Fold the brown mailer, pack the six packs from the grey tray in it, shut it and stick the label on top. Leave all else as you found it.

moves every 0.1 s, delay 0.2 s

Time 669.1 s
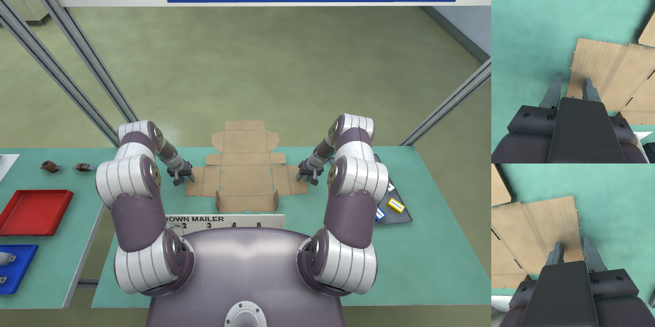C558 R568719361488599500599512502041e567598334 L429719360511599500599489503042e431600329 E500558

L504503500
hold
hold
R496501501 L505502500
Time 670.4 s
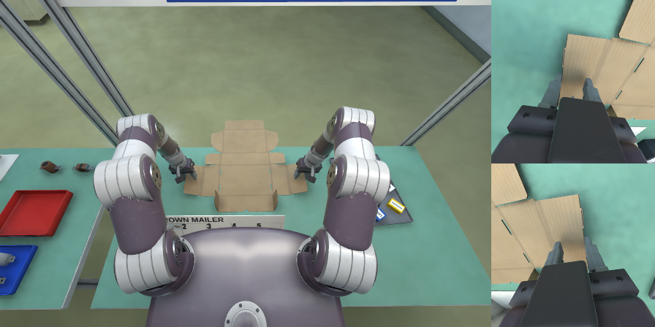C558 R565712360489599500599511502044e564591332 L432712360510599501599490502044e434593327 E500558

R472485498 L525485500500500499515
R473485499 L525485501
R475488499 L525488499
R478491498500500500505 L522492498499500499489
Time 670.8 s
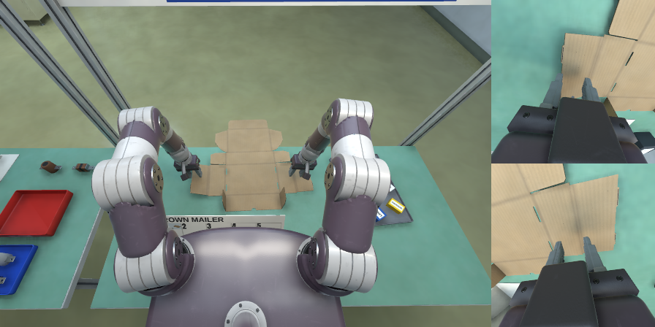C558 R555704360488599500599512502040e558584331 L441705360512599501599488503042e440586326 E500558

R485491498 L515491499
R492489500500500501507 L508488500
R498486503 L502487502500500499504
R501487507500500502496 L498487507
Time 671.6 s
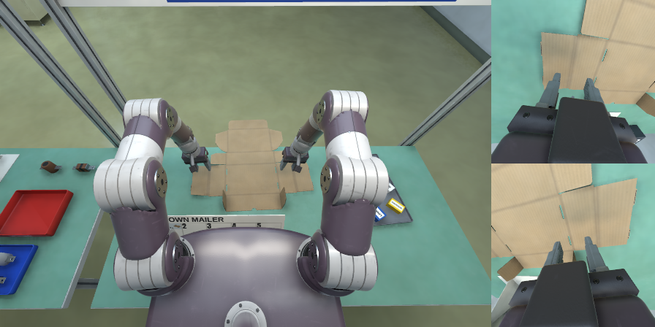C558 R546696363486599500599514502044e552578330 L450696363514599500599486503048e445581326 E500558

R505498521 L494499521
R502498505501500501500
hold
hold
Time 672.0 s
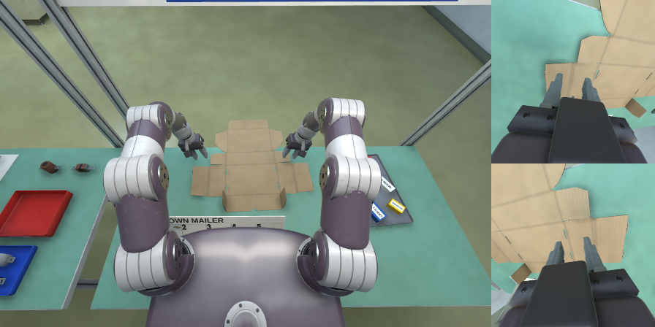C558 R550695379477597499597523502040e556586333 L446695379523597500597477503041e440589330 E500558

R507512513500499502500 L509513510500499498500
R514526528500498503500 L517526522500498496500
R516534530500498504500 L519532524500498496500
R513533525 L517532520
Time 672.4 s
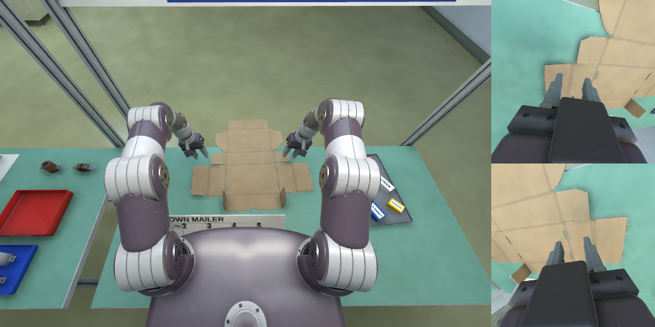C558 R551697382476597499597524503040e558590336 L448697382524597501597476503041e441593333 E500558

R507527512501500502500 L511527510501499499500
R500520501 L505520501
R497516497 L503515498
R496512498 L503512499
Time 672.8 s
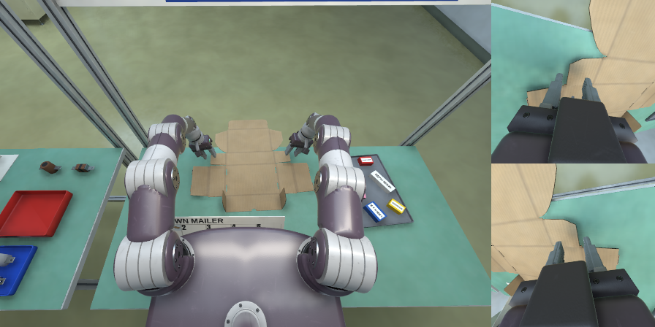C558 R556711391472596497596528505040e561615336 L454711389527596500596473505041e443611334 E500558

R495509499 L503509500
R495506499 L505506500
R493502499 L507502499
R491499498 L510500498
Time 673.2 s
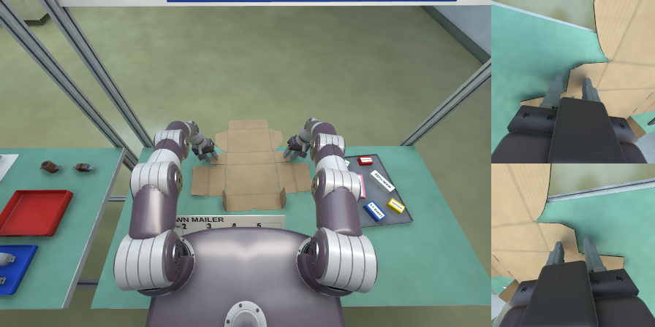C558 R555717392472596498596528505040e560622336 L455717390528596501596472505041e444617335 E500558

R491498498 L509499499
R493496498 L507498499
R495493498 L506494499
R494489498 L507489499
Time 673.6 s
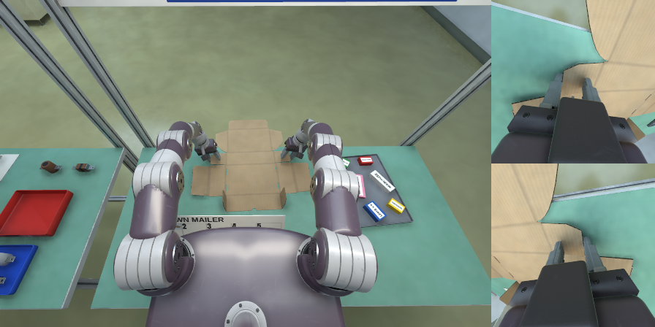C558 R552717392472596499596528505041e559621337 L459717390527596501596473505042e447617336 E500558

R491485497 L509484499
R488482497 L512481499
R485480497 L515480499
R482479498 L517479499
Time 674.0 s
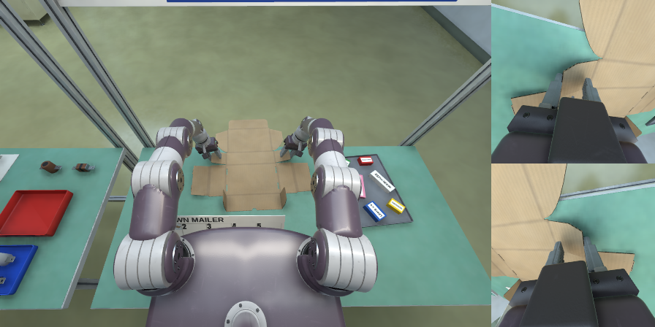C558 R550714392473596499596527505041e558615337 L460714390527596501596473505042e448613336 E500558

R481482497 L519481499500500499500
R482485497 L518486499
R488491498 L511492499
L504496499
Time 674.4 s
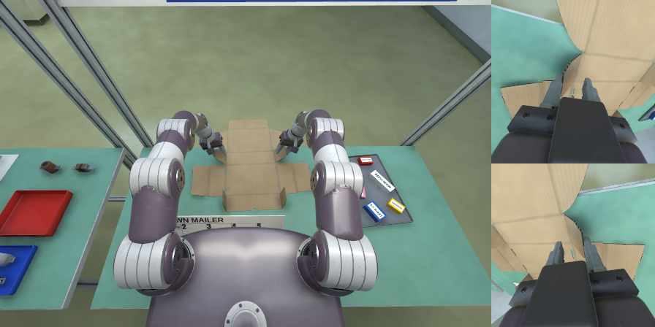C558 R543705391472596499596528505040e554606338 L467705390528596501596472505041e451605335 E500558

R499499498
hold
hold
R490496498500500501503 L509496499500500499503
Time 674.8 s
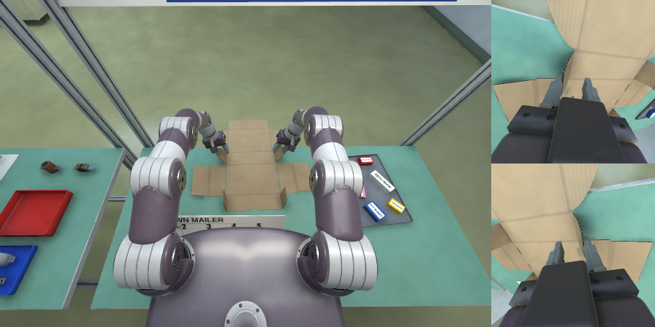C558 R540703391472596499596528505040e552603338 L470703390528596501596472505041e453603335 E500558

R480494498500500501496 L519494500500500498496
R475496498500500503500 L524496500501500497500
R474499498500500505500 L526500500501500496500
R473503498500499506500 L527504500500500494500
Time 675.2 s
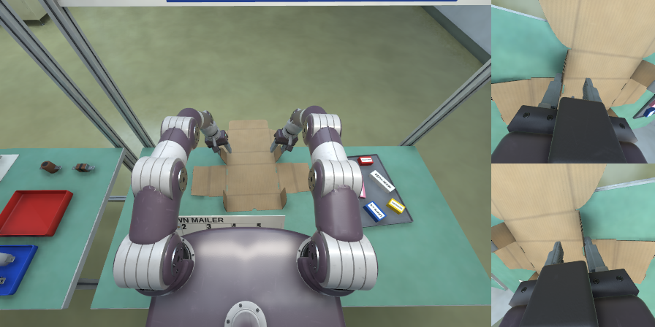C558 R535702391471596498596529505039e549602338 L475702391529596501595471505037e455603335 E500558

R474507497500500506500 L525507500500500494500
R480513497500500504500 L519513499500500496500
R486517498500500502500 L513517499
R491519498 L509519499501500499500
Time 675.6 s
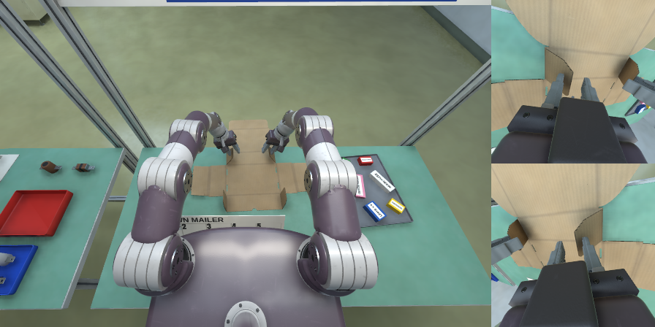C558 R524704390464593498593536505036e545605338 L486704391536593501593464505037e459607335 E500558

R494517498 L506517500501500499500
R497513499 L503513499
R498509499 L501508499
R499505499 L500505499
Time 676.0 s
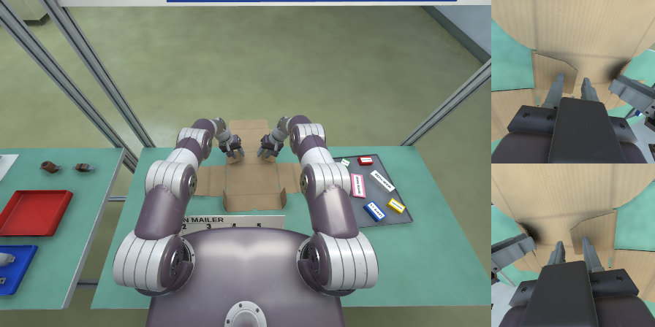C558 R520711390463593498593538505036e543613338 L490712391538593501593462505037e462616335 E500558

R500503498 L500503498
L500501498
R500499499500500500505 L500500498500500500504
R501494499500500499500 L499495498500500501500
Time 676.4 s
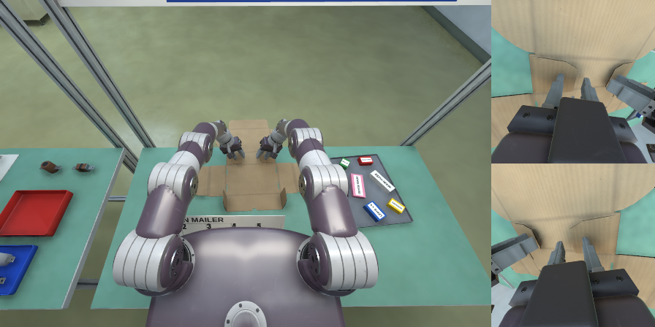C558 R519715390462593498593538505036e543616338 L491714392538593502592462505037e462619335 E500558

R504487498500500497500 L497488498500500503500
R506474499501500494500 L493476498499500506500
R510465499501500491500 L489465498499500509500
R518461499500500489500 L481460498500500511500
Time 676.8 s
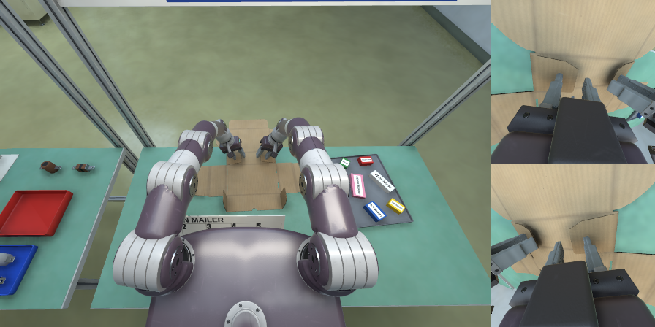C558 R520712390464593498593536505041e543613338 L490712391536593502593464505041e462616335 E500558

R526462499500500489503 L473462497500500511500
R535475495500500491500 L465475490499500509500
R542491489500500493496 L460490482499501507500
R547500481500500495500 L457500474499501505500
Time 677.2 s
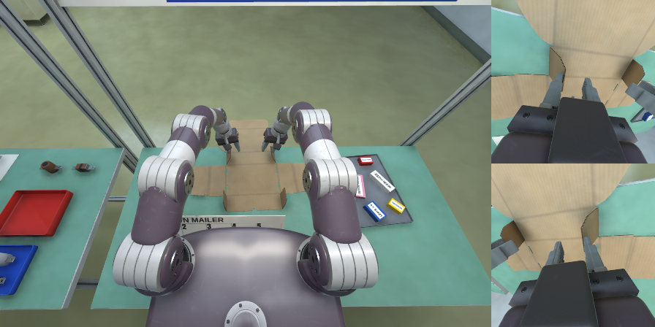C558 R528697390478598499597522505044e542596337 L482697391522597502597478505041e462599335 E500558

R548504475500500496500 L455504470499500503500
R548507471 L454506468
R548509471 L454509467
R546513472 L456513468500500499500
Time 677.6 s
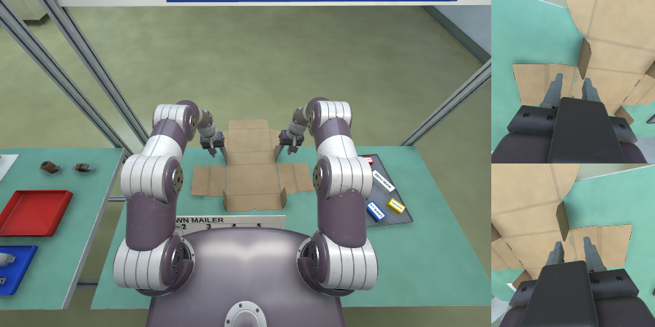C558 R544696384485599500599515505040e552589334 L467696383516599501599484505041e454589331 E500558

R544518473499500501500 L459517470500500496500
R540520475499500502500 L463519472500500495500
R534519479500500502500 L469518475500500495500
R520511487500500501500 L481510485500500497500
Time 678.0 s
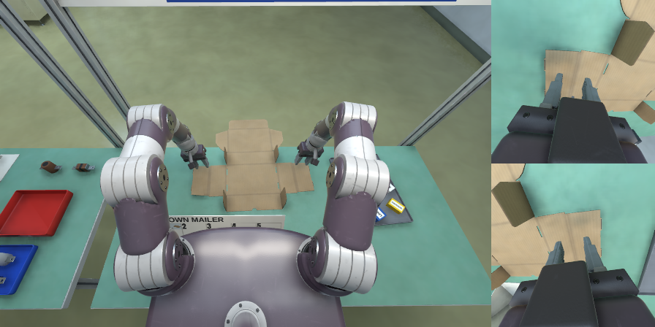C558 R567702372484599499599516505040e565589332 L445702369518598501598482505041e441588328 E500558

L493503494
hold
hold
hold
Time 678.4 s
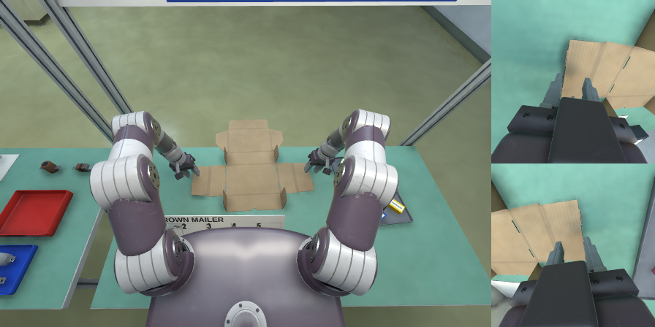C558 R576707366482598499598518505040e573593330 L437707362523597501597477505041e433591326 E500558

hold
R504510496 L498509495
R508520494500499500500 L496519492
R508521494 L497521493
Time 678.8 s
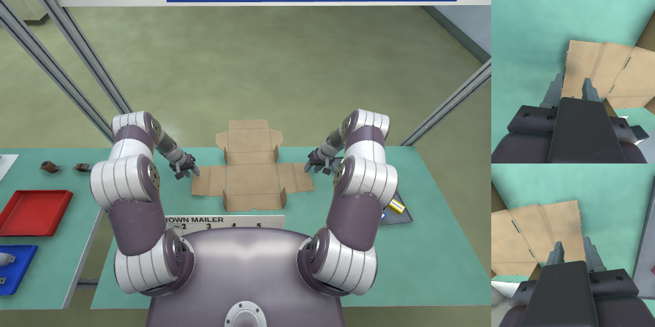C558 R576707366482598499598518505040e572593330 L437707362523597501597477505041e433591326 E500558

R505517497 L499517494
R501513498 L500513496500499500500
R497508498 L502508498
R494503498 L505503500
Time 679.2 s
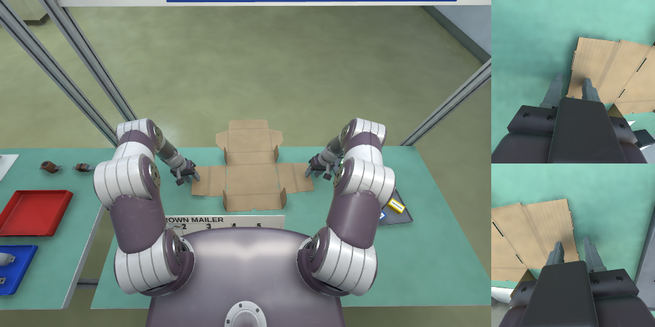C558 R579717364482598498598518506040e575600330 L435717359523597501597477505041e431598327 E500558

R493501499 L508502500
R491500500 L511502500
R490500500 L512501500
R493498500500500501500 L510500500500501498500
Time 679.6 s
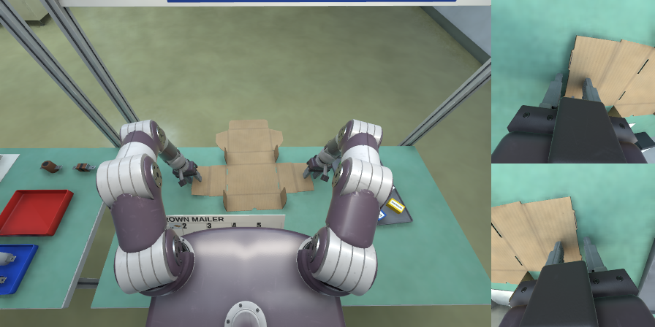C558 R578718365483598499598517506041e574602332 L437718360522597501597478506042e433599328 E500558

R495494499500500502500 L507497500
R495491498 L506492500500500497500
R493488497500500502500 L507488499
R491485497 L508486499
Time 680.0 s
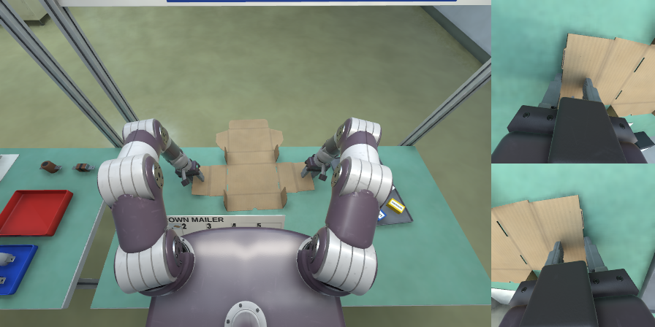C558 R575717364482598499598518505042e572601331 L440717359523597501597477506043e435599328 E500558

R489484497 L510485499500500499500
R486483498500500500500 L512484499500500501500
R482482498500500499500 L515483499500500503500
R480484497500500499500 L517485499500500504500
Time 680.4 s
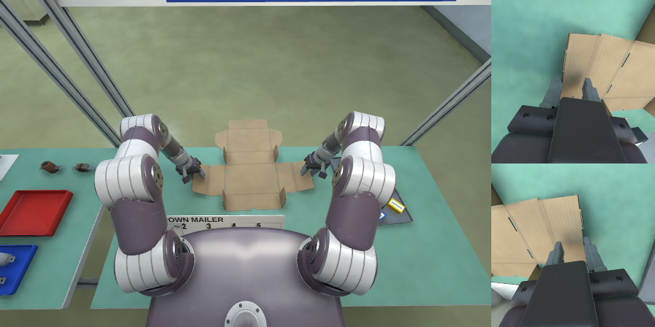C558 R572711364482598499598518505041e571595331 L443711360524597501597476506042e436594327 E500558

R480488496 L516488499500501505500
R487493497499499500500 L511493499
R494497498 L504497500500500501500
hold
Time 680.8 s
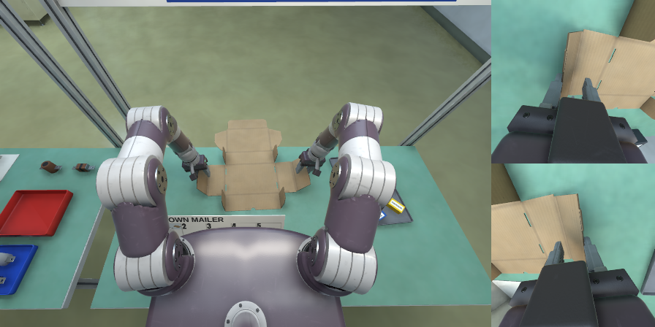C558 R565704364484599500599516505041e565587330 L450705360517599501598483505041e443586327 E500558

hold
R490496499500500499500 L509496499500500502500
R482493499500500497500 L517492500499500503500
R479493498 L520492500499500502500
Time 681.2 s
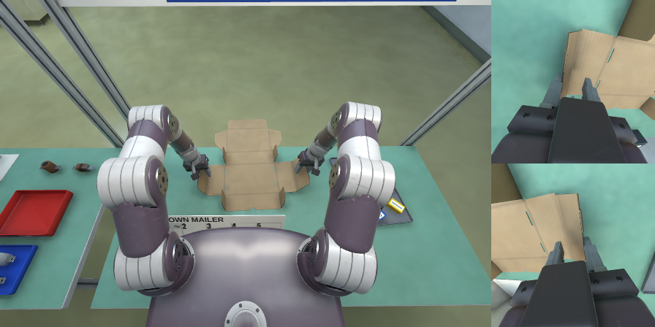C558 R564704363485599499599515505041e564587330 L451705360516599501599484506041e444586327 E500558

R479494498500500499505 L519493500500500501505
R485490498 L514490500
R494485498500500501514 L506486499500500500515
R505485499 L495485499501500498500
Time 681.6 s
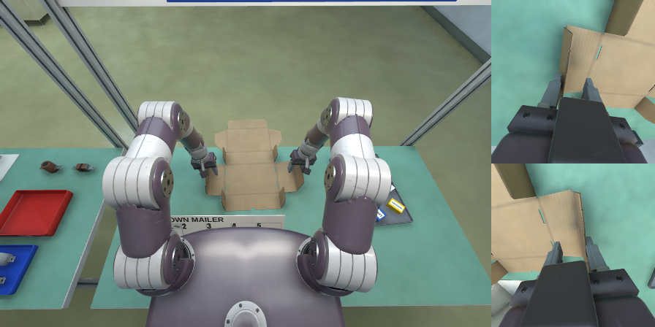C558 R555701363488599499599512505046e558583330 L459701360512599500599488506047e451583327 E500558

R515487500500500503516 L485487498501500497516
R528492501500500505500 L472492498500500495500
R538499501500500506507 L463500498500500493508
R536513501500500506500 L464513498500500493500
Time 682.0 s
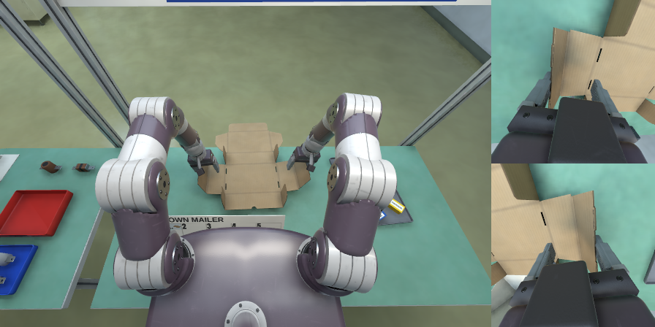C558 R559695363485599499599515505077e559579329 L455696360515599501599485506077e450578325 E500558

R529525501500500506500 L472524498500500495500
R515530500500500505500 L485530499500500495500
R504530499500500505495 L496530499501500495495
R497523498500500505500 L502522499501500495500
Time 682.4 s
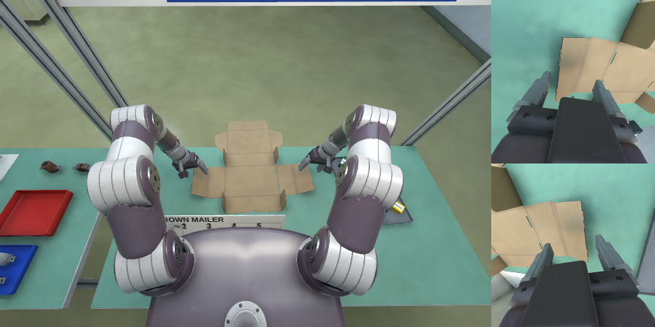C558 R573703364475597498597525505084e572587328 L441703360525597501597475506085e436584325 E500558

R494514498500500505476 L506514499501499495476
R491504498500500505500 L509504499501499495500
R489498498500500504475 L510497499501500495474
R490494498500500503500 L510493499501500496500
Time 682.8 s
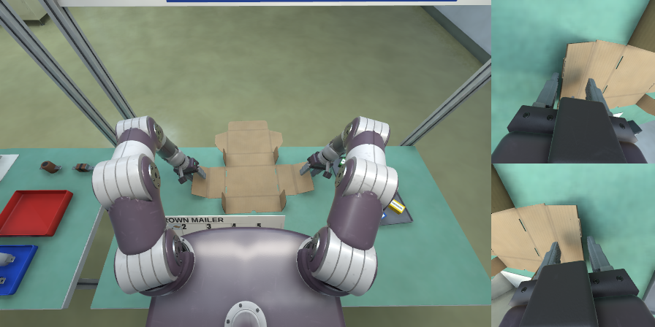C558 R572711364467594498594533505054e576598329 L443712359533595501594467506055e433595326 E500558

R490492498500500503478 L510493499500500497478
R492492498 L508493499
R494495498500500501500 L507495499
R497495498 L503495499
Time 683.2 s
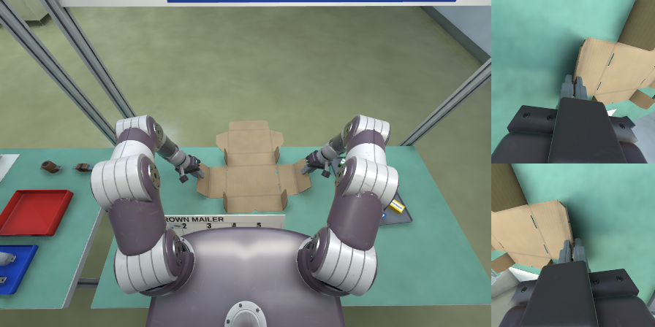C558 R568708365463593498593537505007e575597330 L446708361537593502593463505007e433594327 E500558

R500495499 L500496499
L500497498
R500498499 L500498498
hold
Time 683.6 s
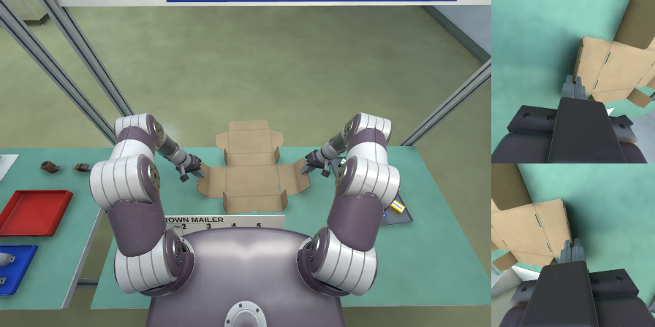C558 R567706363462593498592538505005e575595329 L447707360538593502592462505005e434592325 E500558

hold
R497490499500500497500 L503490499500500502500
R493480498500500494500 L506480499500500505500
R490474498501500492500 L509475499499500508500
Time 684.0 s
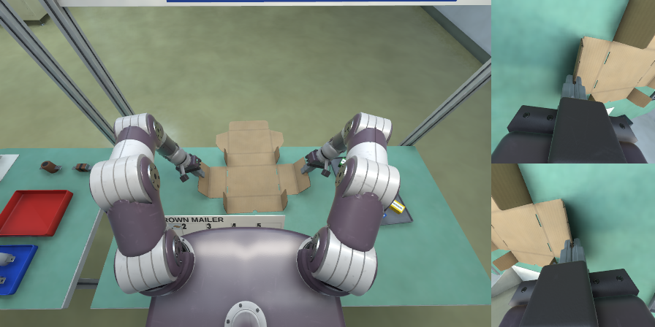C558 R567706364462593498592538505005e575595329 L447706360538593502592462505005e434592326 E500558

R487473498501499492495 L513474499499500509495
R480473498500499491500 L519473500500500510500
R473474498500500489500 L525474500499500511500
R468479497500500489500 L530478501499500511500
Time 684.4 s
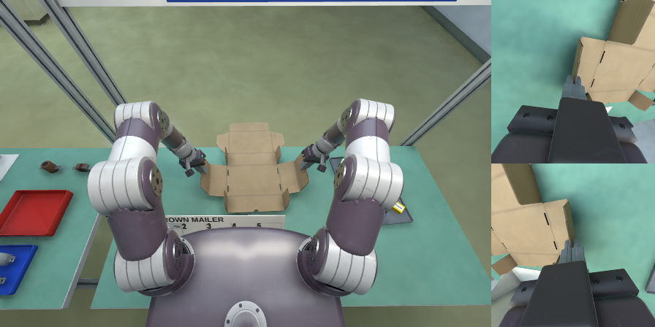C558 R563695363474597499596526505003e568583328 L452695360526597502596474506003e441581324 E500558

R465484497500499489500 L533484501499500510500
R465489497500499490500 L533488501499500511500
R470493498500499492516 L528492501499500509516
R488497499499499499500 L511497500499500501500
